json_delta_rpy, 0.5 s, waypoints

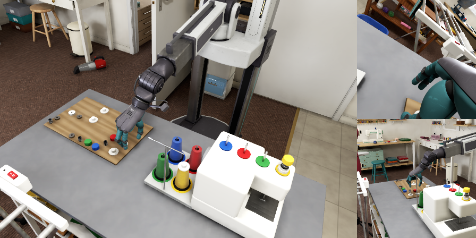R 742 49 126, 0 -1 -100, 99 -15 1, 52, tips 15 14 122, 24 81 123, 6 81 123, -8 31 78, -18 32 70. Base. Camera 1201 523 798, -65 -39 -65, -56 82 6

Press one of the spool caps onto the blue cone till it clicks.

{"arm": {"position": {"x": 8.7, "y": -93.7, "z": -61.8}, "rotation": {"roll": 0.1, "pitch": -0.3, "yaw": 24.7}, "grip": 0.57, "thumb": {"thumb_x": 0.1, "thumb_y": 0.0, "thumb_z": 0.0}, "index": {"index_x": 0.0, "index_y": 0.2, "index_z": 0.0}, "middle": {"middle_x": 0.0, "middle_y": -0.7, "middle_z": -0.1}, "ring": {"ring_x": 0.0, "ring_y": -0.1, "ring_z": -0.4}, "little": {"little_x": 0.1, "little_y": 0.2, "little_z": 0.6}}, "base": {"forward": 0.0, "left": 0.3, "turn_left": 0.0}}
